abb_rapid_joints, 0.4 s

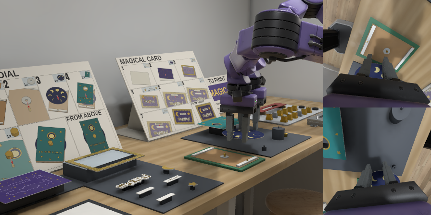R joints 125 4 50 98 -36 -65 -5, 441 13 64, 1 -2 -100, -100 -5 0, 33. L joints 111 47 62 118 -57 -87 5, 433 158 64, 0 1 -100, 100 5 0, 32. Torso joints 689. Camera 62 1436 411, 42 -88 -20, -90 -43 0
T_ROB_R: MoveAbsJ [124.6,3.5,50.1,98.1,-36.1,-65.2,-5.0], vmax, fine, tool0;
T_ROB_R: g_MoveTo 32.9;
T_ROB_L: MoveAbsJ [111.4,46.5,62.0,117.6,-56.8,-87.2,4.6], vmax, fine, tool0;
T_ROB_L: g_MoveTo 32.4;
Set_torso [689.5];

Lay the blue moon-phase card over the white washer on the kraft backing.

T_ROB_R: MoveAbsJ [126.6,-6.1,49.2,92.9,-28.4,-62.1,12.9], vmax, fine, tool0;
T_ROB_R: g_MoveTo 32.5;
T_ROB_L: MoveAbsJ [106.8,50.4,65.8,110.7,-56.8,-90.8,-22.9], vmax, fine, tool0;
T_ROB_L: g_MoveTo 31.9;
Set_torso [691.5];
